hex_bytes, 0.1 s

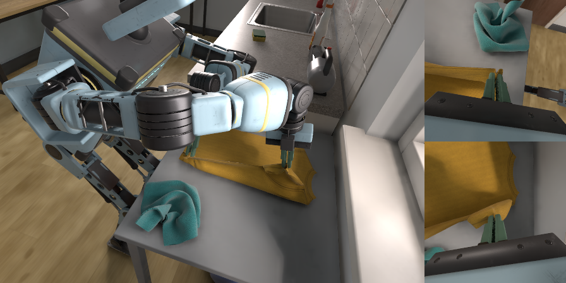R 248 516 501, 19 98 -9, 93 -21 -31, 3. L -21 570 575, -15 83 -54, -95 2 30, 5. Base. Camera 1437, 5 67 74, 100 -8 0

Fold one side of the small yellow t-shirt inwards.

800800800800800800FD7800800800800800800F07800800800
